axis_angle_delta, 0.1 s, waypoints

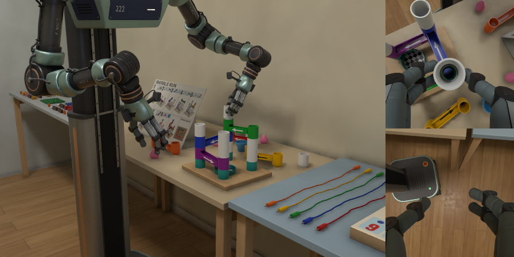R 334 -175 235, 6 35 -94, 99 -12 1, 55, tips 0 -37 146, 12 35 147, -12 36 146. L 253 361 229, -34 -35 -87, -72 70 0, 32, tips 0 25 145, 12 -24 146, -12 -24 147. Base. Camera 1064 -935 566, -59 77 -26, 79 61 -1

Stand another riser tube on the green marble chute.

right position: 0.0 0.0 0.0; rotation: 0.65 -0.50 -0.57 0.4; gripper: 5.7; thumb: 0.0 -0.1 0.0; index: 0.0 0.0 0.0; middle: 0.0 0.1 0.0
left position: 0.0 0.0 -0.6; rotation: -0.19 0.80 0.57 0.6; gripper: 1.8; thumb: 0.0 -1.2 -0.4; index: 0.0 0.9 -0.2; middle: 0.0 1.0 -0.2
base: 0.0 0.0 0.0
